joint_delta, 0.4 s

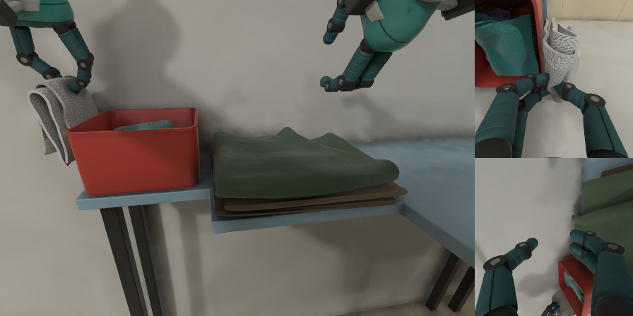R joints 75 76 -51 144 21 -86 -95, 532 -211 990, 90 -1 -43, -43 -1 -90, 50, tips 0 -34 145, 12 33 147, -12 33 147. L joints 125 65 -100 93 90 -66 -36, 629 215 953, 36 5 -93, 1 100 5, 2, tips 0 8 144, 12 -14 144, -12 -9 147. Torso joints 414. Base. Head -8 23. Camera 192 -14 980, 91 -14 -39, -15 -99 0

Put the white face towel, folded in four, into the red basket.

R500500500500500500500501t500500500i500500500m500500500 L495440505472498480527498t500475485i500514494m500526487 B500500500
